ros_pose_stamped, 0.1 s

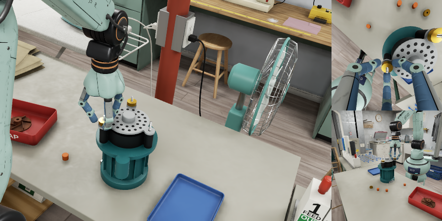R 374 -112 213, 1 0 -100, -11 -99 0, 30, tips 0 -23 147, 19 11 147, -19 12 146. Base. Camera -286 -227 733, 82 -4 -58, 4 -99 13
pose: {position: {x: 0.3737, y: -0.1120, z: 0.2135}, orientation: {x: 0.998, y: -0.056, z: 0.006, w: 0.002}}
gripper: {position: 0.0295}
thumb: {thumb_x: 0.0000, thumb_y: -0.0235, thumb_z: 0.1468}
index: {index_x: 0.0193, index_y: 0.0114, index_z: 0.1470}
middle: {middle_x: -0.0192, middle_y: 0.0116, middle_z: 0.1464}
base: {forward: 0.0000, left: 0.0000, turn_left: 0.000}

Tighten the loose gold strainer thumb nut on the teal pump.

pose: {position: {x: 0.3737, y: -0.1120, z: 0.2135}, orientation: {x: 0.980, y: 0.200, z: 0.002, w: 0.002}}
gripper: {position: 0.0300}
thumb: {thumb_x: 0.0000, thumb_y: -0.0240, thumb_z: 0.1466}
index: {index_x: 0.0195, index_y: 0.0114, index_z: 0.1469}
middle: {middle_x: -0.0195, middle_y: 0.0117, middle_z: 0.1464}
base: {forward: 0.0000, left: 0.0002, turn_left: 0.000}
